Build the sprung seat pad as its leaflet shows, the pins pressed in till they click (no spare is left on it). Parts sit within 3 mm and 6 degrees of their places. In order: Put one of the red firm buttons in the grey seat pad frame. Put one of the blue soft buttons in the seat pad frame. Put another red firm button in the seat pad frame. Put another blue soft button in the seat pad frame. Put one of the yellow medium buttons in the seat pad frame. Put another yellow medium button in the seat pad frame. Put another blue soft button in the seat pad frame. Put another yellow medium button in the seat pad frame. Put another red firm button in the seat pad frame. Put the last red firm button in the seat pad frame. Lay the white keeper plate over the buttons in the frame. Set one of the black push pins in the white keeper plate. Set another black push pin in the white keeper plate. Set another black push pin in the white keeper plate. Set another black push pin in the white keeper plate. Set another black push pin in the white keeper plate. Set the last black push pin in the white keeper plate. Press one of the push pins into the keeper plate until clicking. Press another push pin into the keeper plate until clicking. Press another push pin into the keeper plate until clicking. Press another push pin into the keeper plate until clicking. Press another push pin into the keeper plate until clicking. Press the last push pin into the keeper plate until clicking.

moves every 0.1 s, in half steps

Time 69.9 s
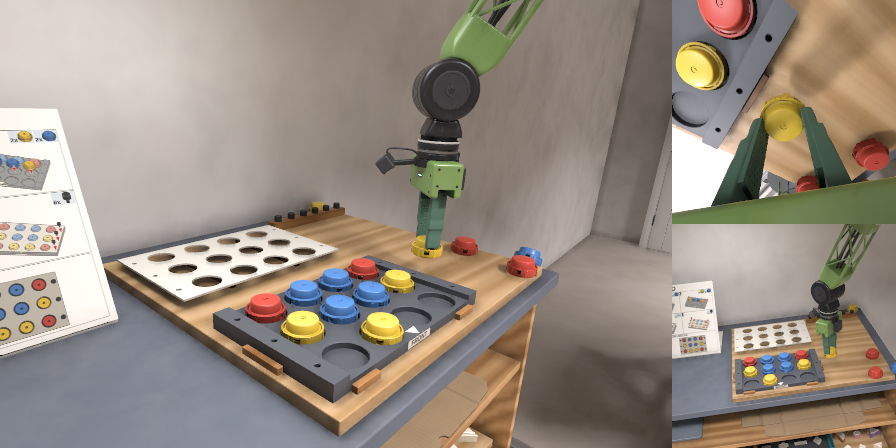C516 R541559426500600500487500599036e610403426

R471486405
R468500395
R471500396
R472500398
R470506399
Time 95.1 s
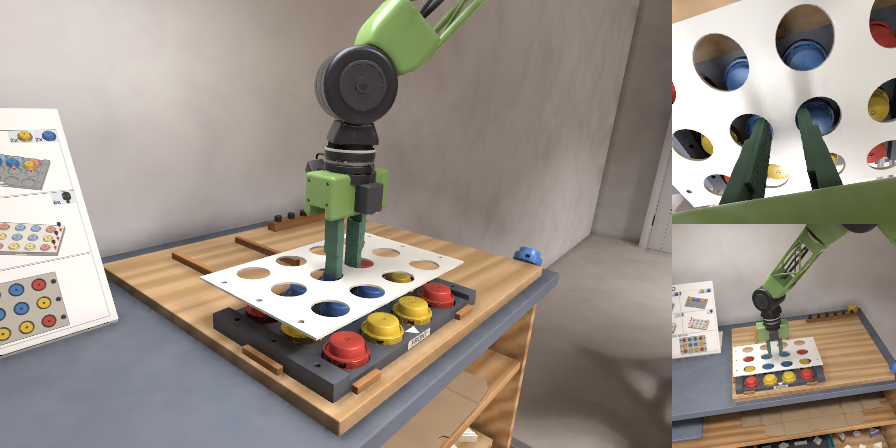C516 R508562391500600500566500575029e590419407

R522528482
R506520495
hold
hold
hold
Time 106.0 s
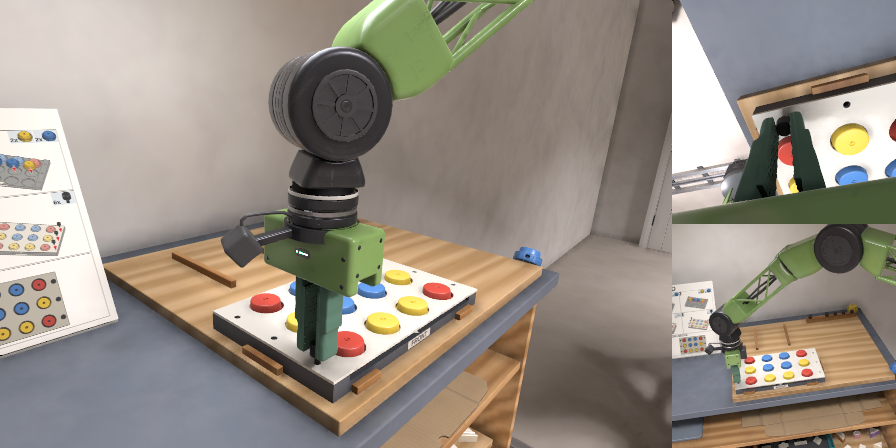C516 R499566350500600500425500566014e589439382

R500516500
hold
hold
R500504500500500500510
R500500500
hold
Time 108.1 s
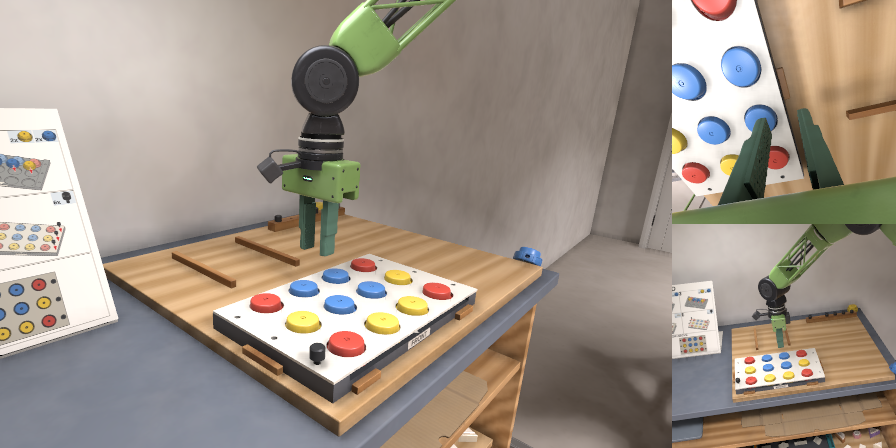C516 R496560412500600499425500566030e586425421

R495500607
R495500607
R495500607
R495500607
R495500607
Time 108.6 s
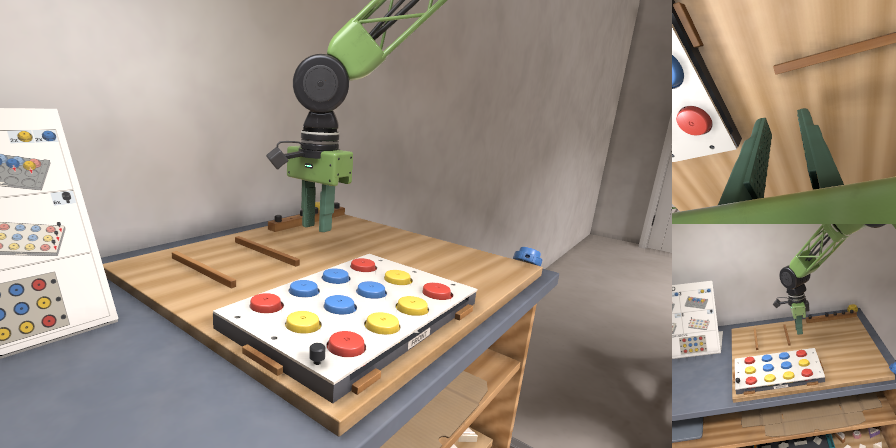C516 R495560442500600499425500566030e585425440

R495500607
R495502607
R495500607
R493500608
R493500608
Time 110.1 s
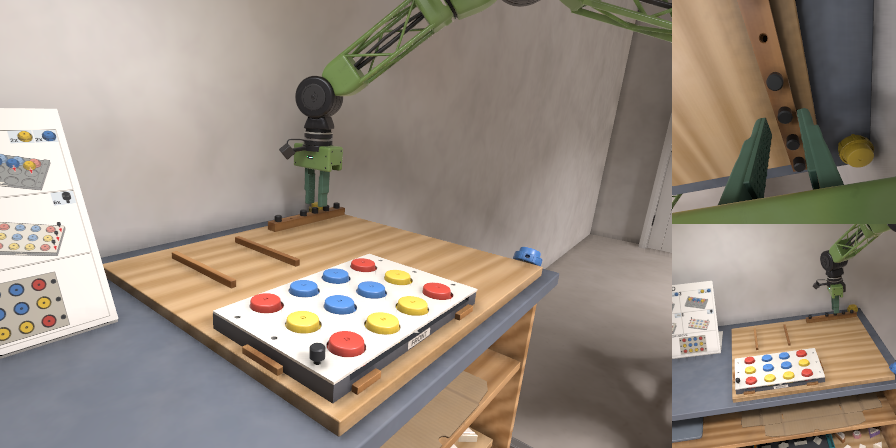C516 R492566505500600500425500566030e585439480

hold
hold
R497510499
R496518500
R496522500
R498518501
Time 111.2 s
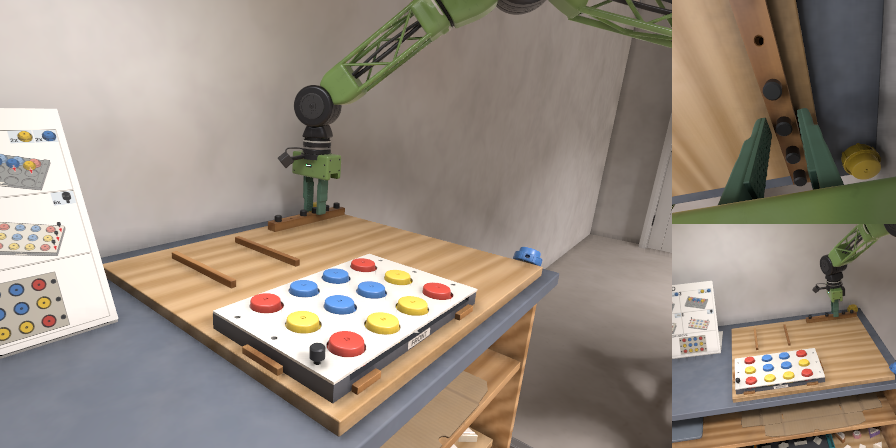C516 R491570505500600500425500566029e584443480

hold
hold
hold
hold
R500498500
R500488500
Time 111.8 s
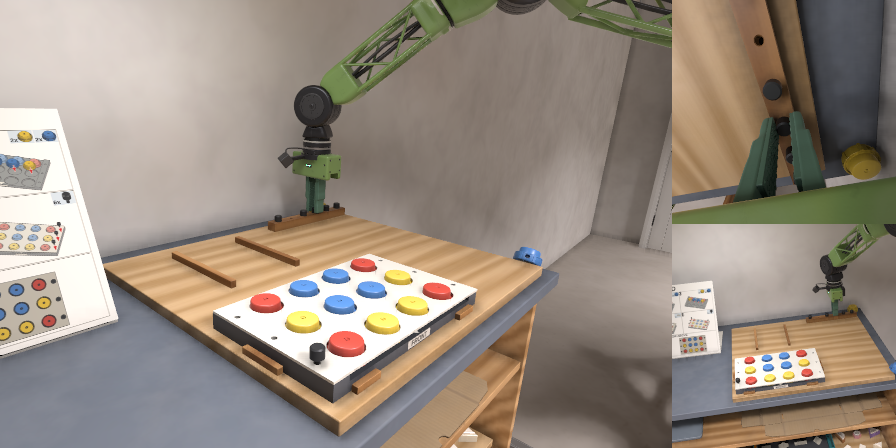C516 R491570505500600500425500566015e584443480

R502476499
R504460489
R509454473
R523466444
R533484417
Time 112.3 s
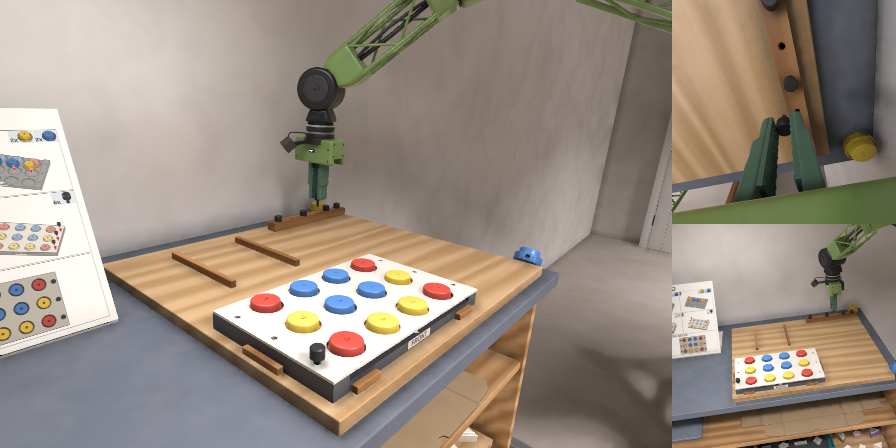C516 R494561498500600500425500566015e587433476

R537496404
R537498404
R538498405
R539500403
R537500404
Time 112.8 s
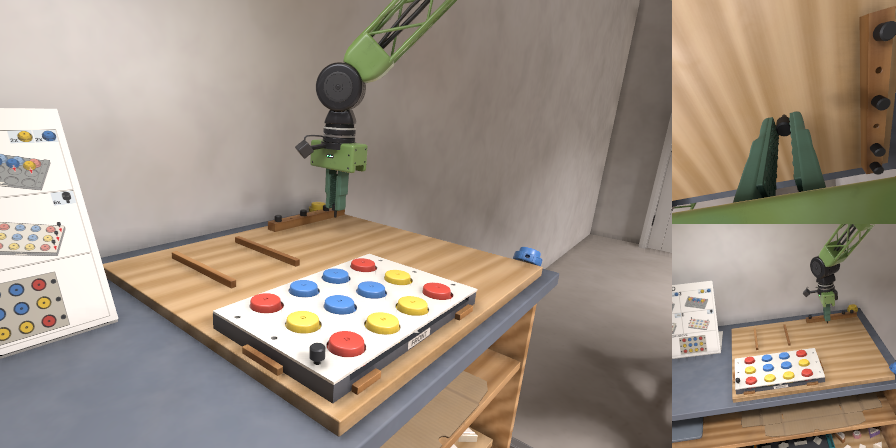C516 R504560472500600500425500566015e589419460

R537500404
R538500405
R540498404
R539500403
R537500404
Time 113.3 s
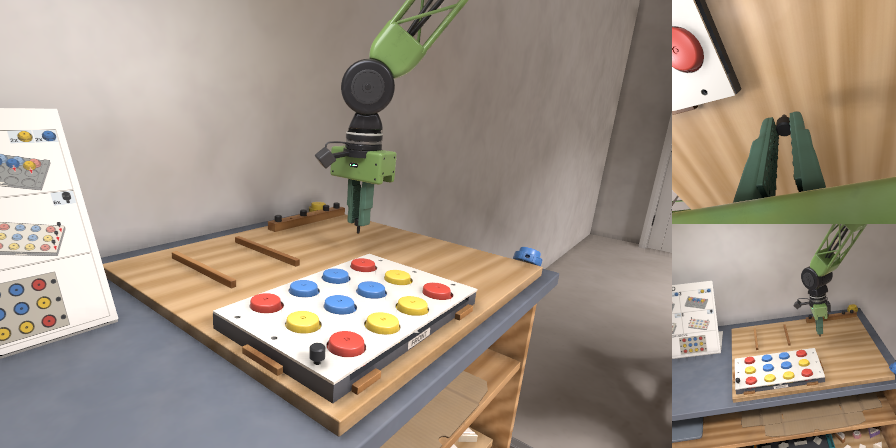C516 R515560445500600500425500566015e592411442

R536502406
R535506413
R525514438
R513518467
R503514487
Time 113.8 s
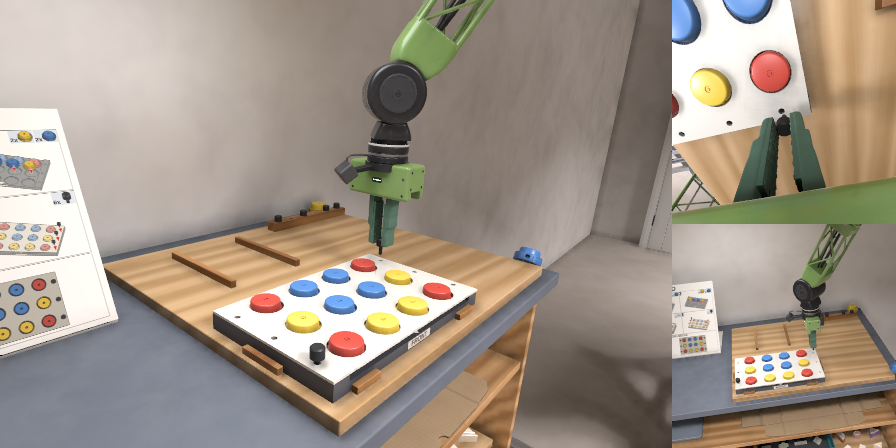C516 R522563426500600500425500566015e593409430

hold
hold
R501500502
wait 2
R500506500
R500510500
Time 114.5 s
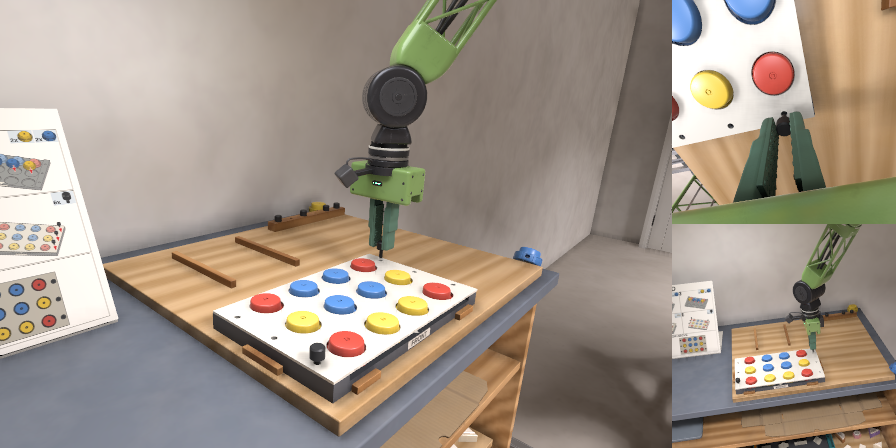C516 R522564426500600500425500566015e592409429

R500514500
R500514500
R500516500
R500516500
R500514500
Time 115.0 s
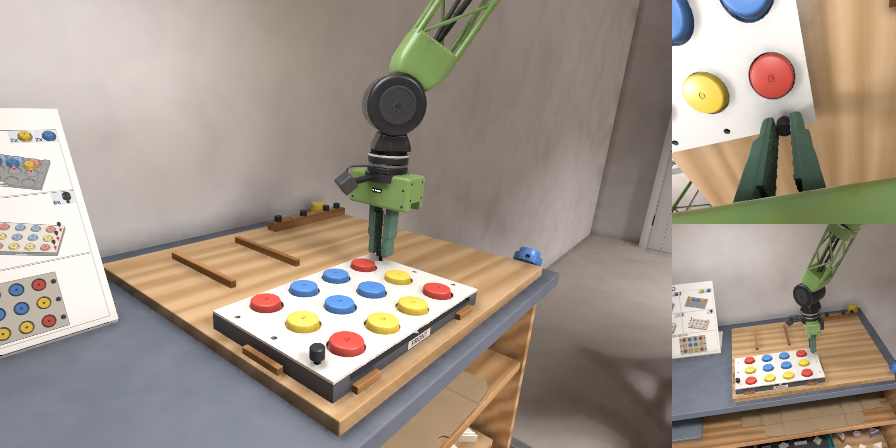C516 R522567426500600500425500566014e591411429

hold
hold
R500504500500500500510
R500500500
hold
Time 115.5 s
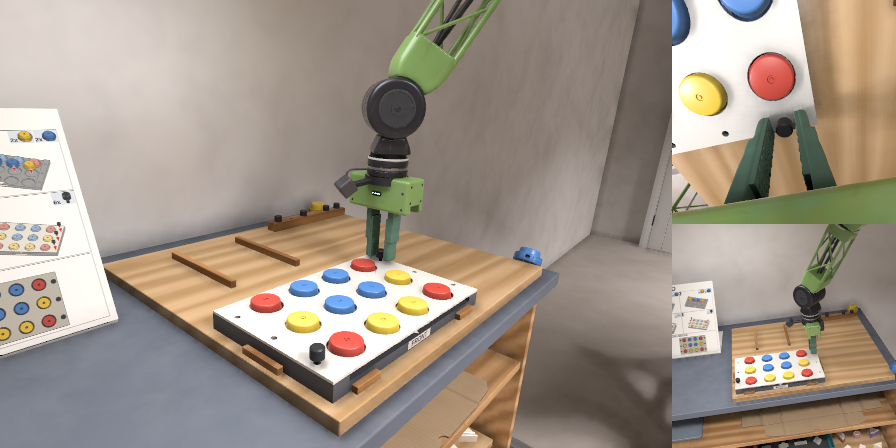C516 R522568426500600500425500566025e591412429

R500494500
R500484500
R498470505500500500505
R491466536
R481476570
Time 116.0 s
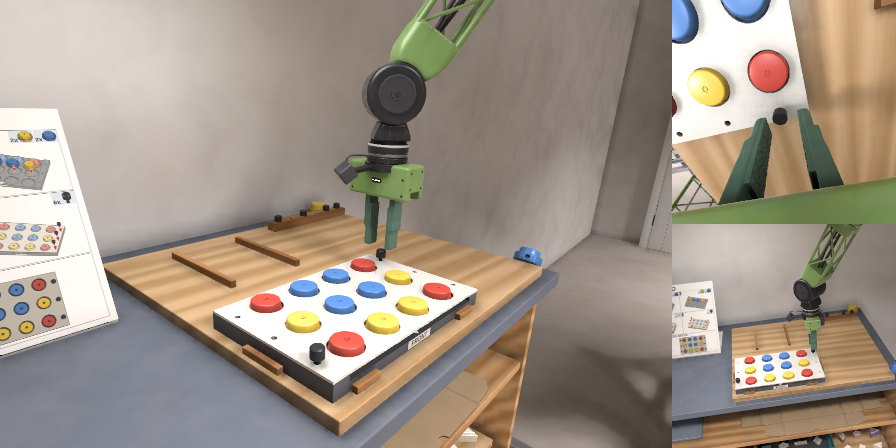C516 R522562429500600500425500566030e593408432

R473488589
R471494595
R472500596
R473500598
R473502598
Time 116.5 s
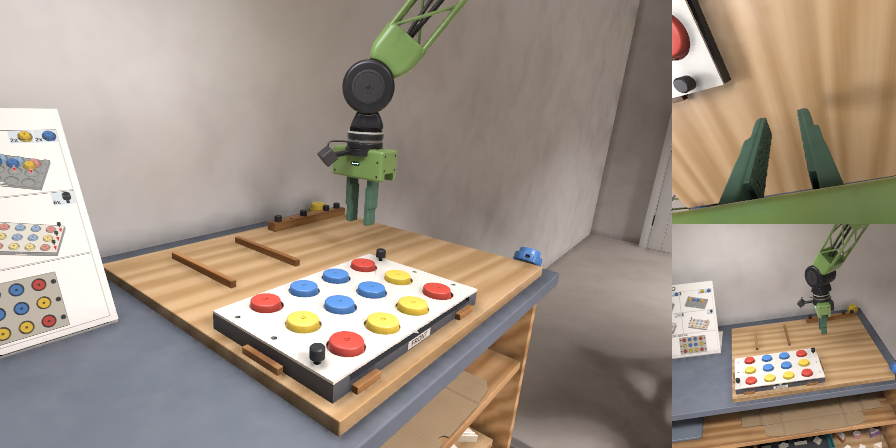C516 R514560455500600499425501566030e592412449

R473500598
R473500598
R473500598
R471502599
R471500599
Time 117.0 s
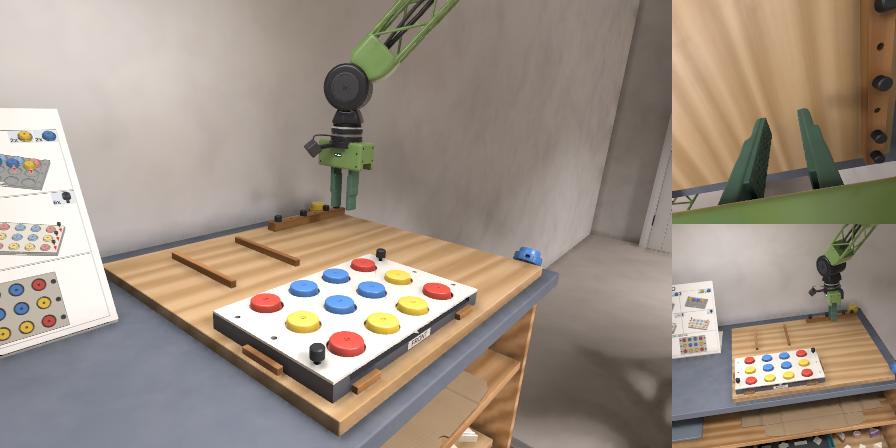C516 R506560482500600499425501566030e590419466

R473500598
R472502596
R473508594
R476516588
R483524560
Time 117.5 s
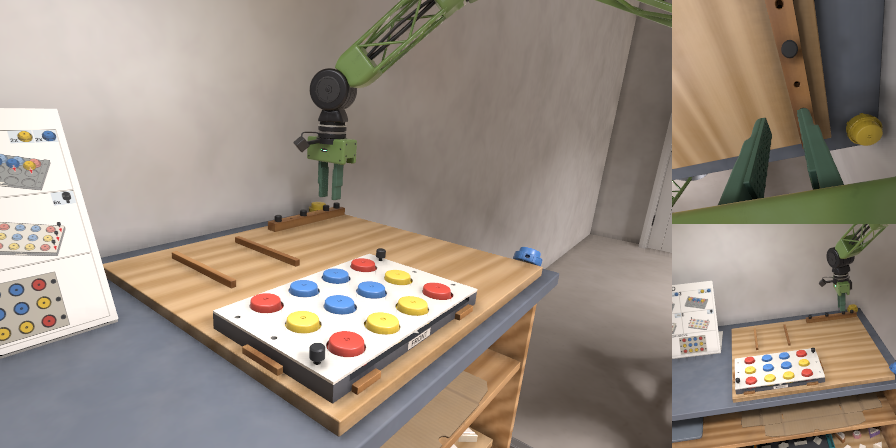C516 R499562508500600499425501566030e589431482

R491526527
R496516506
R499506503
R501502502
hold
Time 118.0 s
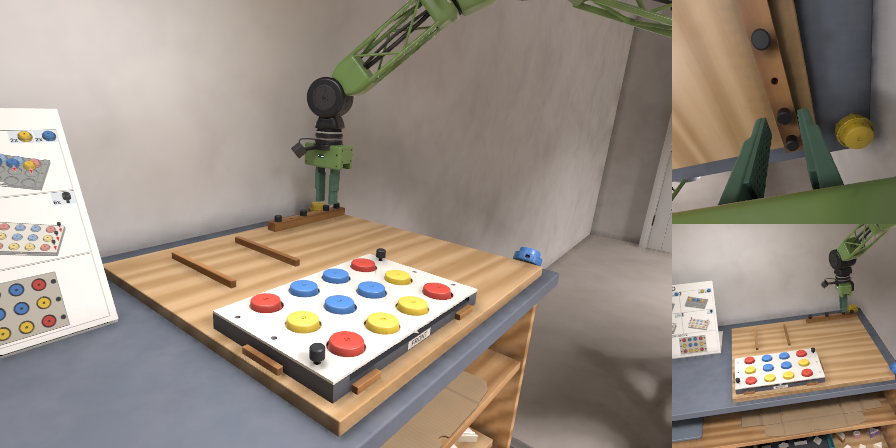C516 R498566512500600500425500566030e588436485

hold
hold
R499510498
R497518499
R498522501
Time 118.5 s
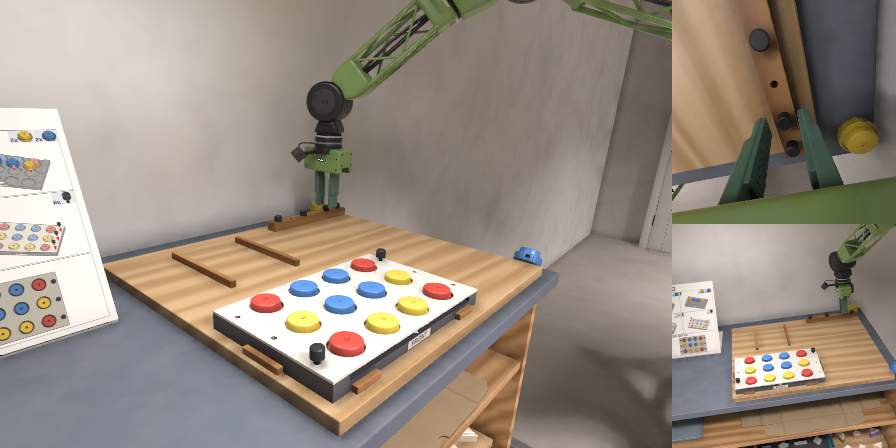C516 R498568512500600500425500566030e588437484

R500518500
R500510500
hold
hold
R500500500500500500477
R500500500
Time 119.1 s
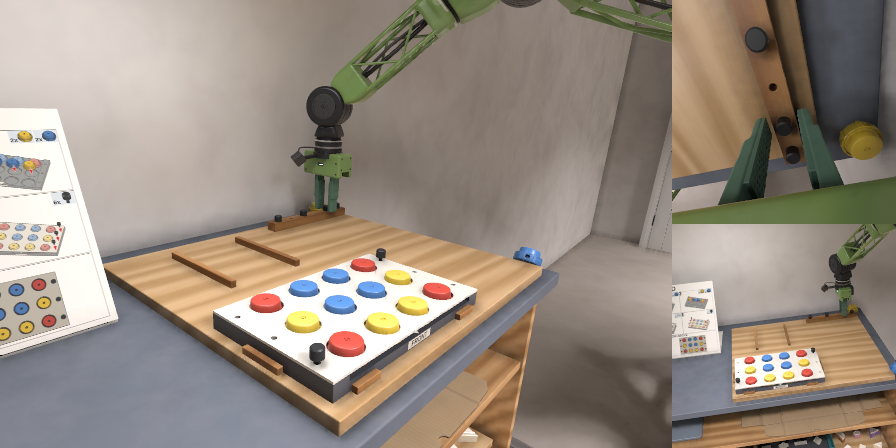C516 R498570512500600500425500566029e587439485

hold
hold
hold
hold
R500492500
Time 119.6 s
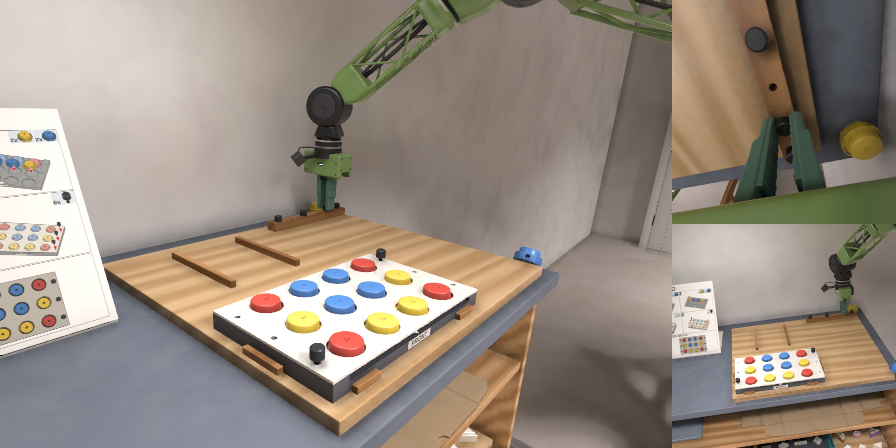C516 R498570512500600500425500566015e587439485

R500482500
R505466491
R511454477
R520456450
R530476421
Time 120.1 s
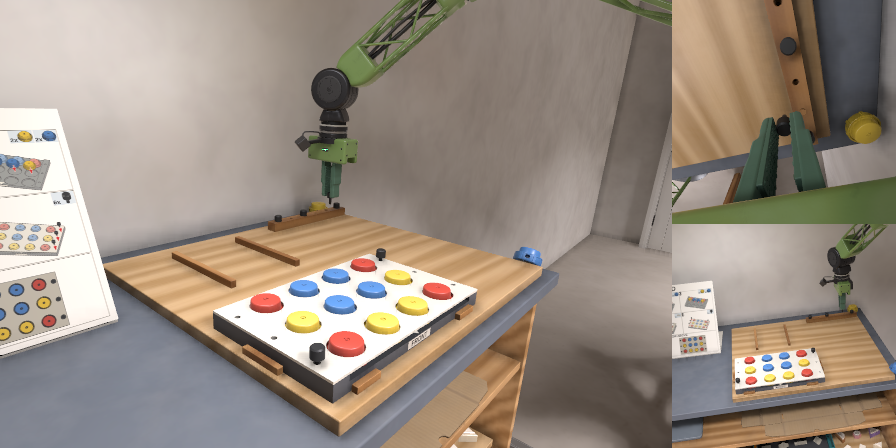C516 R501561504500600500425500566015e589429481

R535494400
R538498396
R539498398
R539498398
R541500397
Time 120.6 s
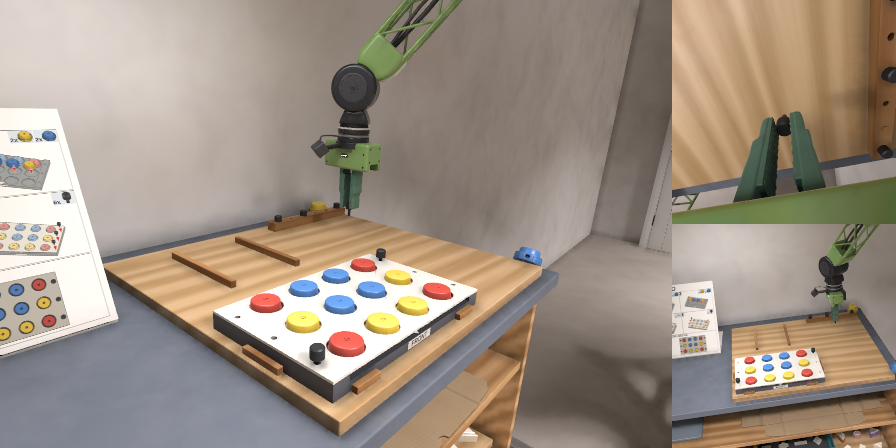C516 R511560476500600500425500566015e591416464

R541500397
R539500398
R539498398
R539500398
R539500398
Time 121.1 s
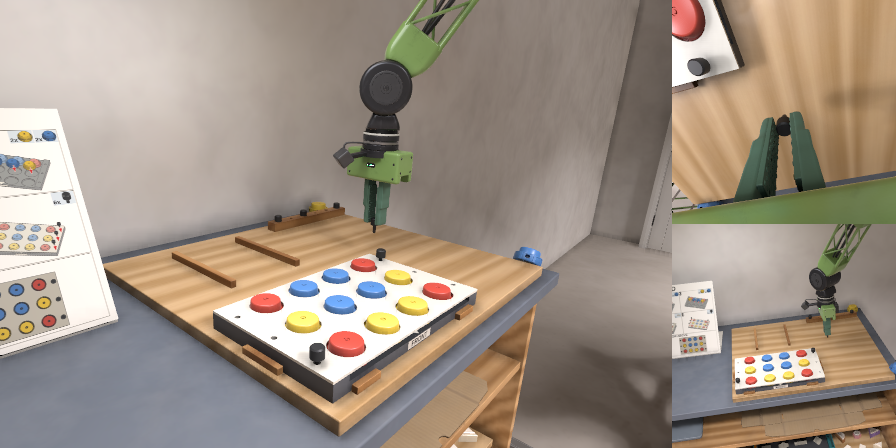C516 R522560448500600500425500566015e594407446

R539500398
R541500397
R539502398
R537502399
R531508418
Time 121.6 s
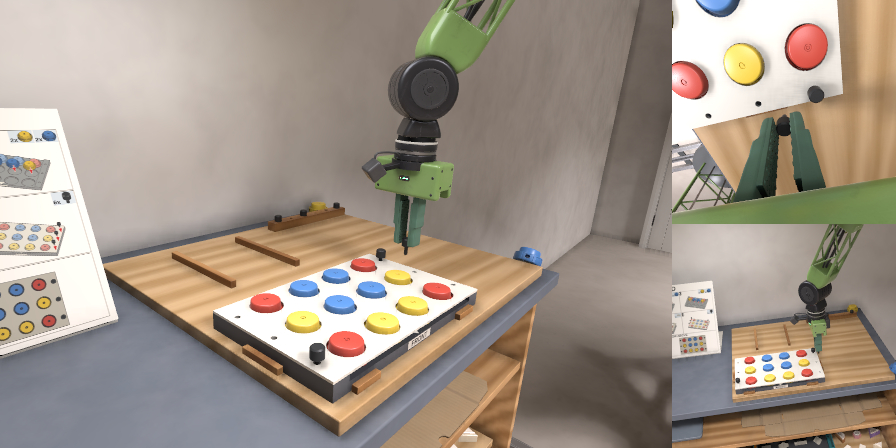C516 R533561420500600500425500566015e597402427

R521518447
R508518476
R503510492
hold
hold
hold
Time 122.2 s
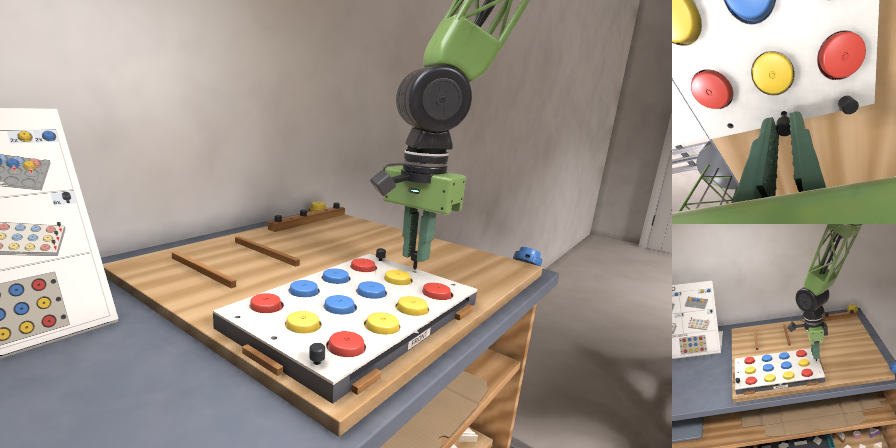C516 R535564415500600500425500566015e596403422

R500504500
R499510498
R499514498
R500514500
R500514500
